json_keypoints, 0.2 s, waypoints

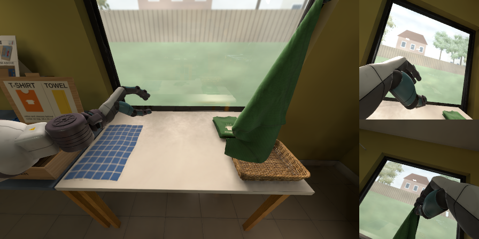R 582 -310 662, 79 37 -50, 53 0 85, 0, tips 21 48 154, 30 64 155, 7 62 154. L 680 140 350, 51 -74 -43, -79 -21 -58, 50, tips 22 -23 153, 30 -93 154, 6 -93 154. Base. Head 0 35. Camera 233 0 580, 82 0 -57, 0 -100 0
{"right": {"points": [487.5, -353.7, 721.6, 576.5, -309.7, 653.5, 587.2, -309.8, 670.4], "thumb": [20.9, 47.8, 154.1], "index": [30.0, 63.5, 155.2], "middle": [6.7, 61.5, 154.5]}, "left": {"points": [618.8, 229.1, 401.0, 652.5, 132.4, 329.3, 707.7, 147.0, 369.8], "thumb": [21.6, -22.7, 153.4], "index": [29.6, -93.0, 154.1], "middle": [5.9, -93.2, 154.4]}, "base": [0.0, 0.0, 0.000], "head": [0.000, 0.609]}

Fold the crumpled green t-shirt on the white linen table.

{"right": {"points": [487.5, -354.1, 722.2, 576.6, -310.2, 654.1, 587.3, -310.3, 671.1], "thumb": [24.4, 77.8, 142.4], "index": [28.5, 43.2, 146.4], "middle": [7.0, 53.1, 150.3]}, "left": {"points": [618.7, 228.9, 401.2, 652.3, 132.3, 329.2, 707.8, 146.9, 369.9], "thumb": [21.3, -22.0, 152.7]}, "base": [0.0, -0.1, 0.000]}
